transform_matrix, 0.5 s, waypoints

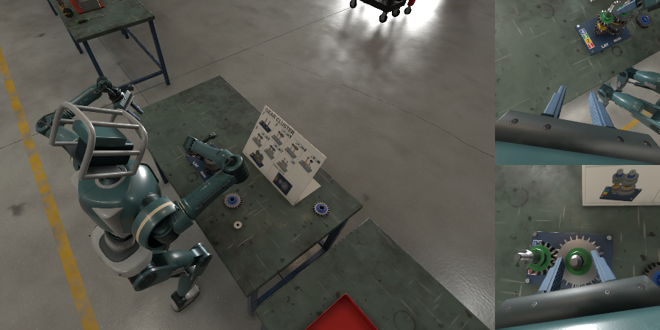R 473 29 120, 51 4 -86, 8 -100 1, 50. L 340 410 240, 30 -39 -87, -78 -62 1, 43. Base. Camera -48 -707 1213, 44 42 -80, 68 -73 -1
right matrix: 0.858 0.083 0.507 0.473 0.075 -0.997 0.038 0.029 0.508 0.006 -0.861 0.120; gripper: 0.050
left matrix: 0.547 -0.781 0.301 0.340 -0.675 -0.624 -0.394 0.410 0.496 0.013 -0.868 0.240; gripper: 0.043
base: 0.000 0.000 0.000

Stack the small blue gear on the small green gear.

right matrix: 0.860 0.051 0.509 0.433 0.046 -0.999 0.021 -0.009 0.509 0.005 -0.861 0.158
